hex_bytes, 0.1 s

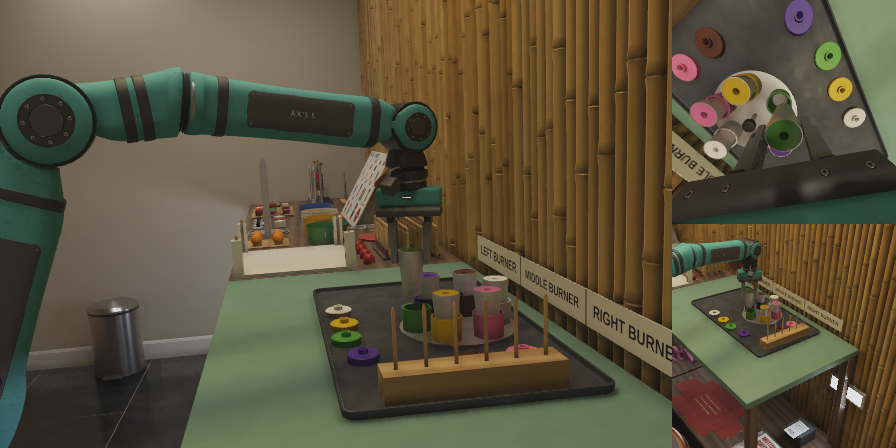R 118 228 1042, -1 100 0, -97 -1 24, 45. Base. Camera 1168, -1 15 99, 100 6 0

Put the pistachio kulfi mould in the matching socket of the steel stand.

8007FE807800800800A28800800800
